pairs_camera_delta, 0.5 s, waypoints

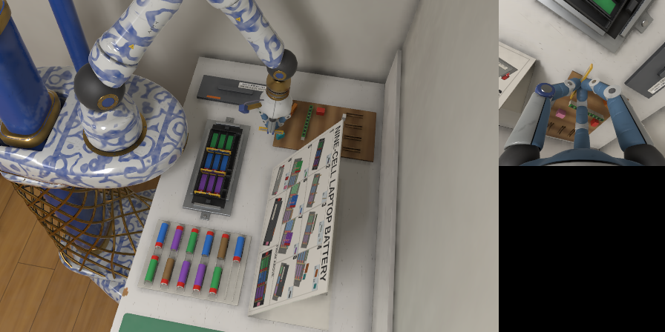R 63 -110 1419, -6 52 85, 17 -84 52, 0, tips 0 -11 146, 6 4 147, -6 4 146. Base. Camera 1213, 2 -53 -85

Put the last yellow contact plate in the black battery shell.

position x=-125 y=-10 z=+17 rotation rx=+0.1 ry=-2.1 rz=+1.3 grip=-1 thumb thumb_x=+0 thumb_y=+9 thumb_z=-4 index index_x=-11 index_y=-7 index_z=-7 middle middle_x=+10 middle_y=-6 middle_z=-6 | base forward=+0 left=+0 turn_left=+0.0
